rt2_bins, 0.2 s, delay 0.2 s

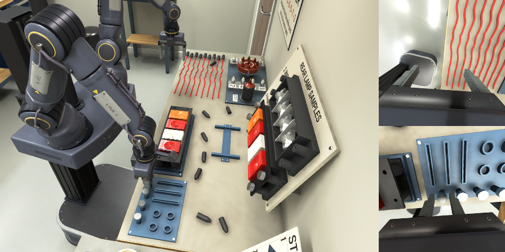R 399 -205 41, 0 0 -100, 16 -99 0, 34. L 229 459 130, 0 0 -100, 99 16 0, 104. Base. Camera 681 -679 773, -22 71 -67, 95 31 2

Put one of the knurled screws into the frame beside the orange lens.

0 128 128 128 128 128 128 255 128 128 128 128 128 128 14 128 128 128
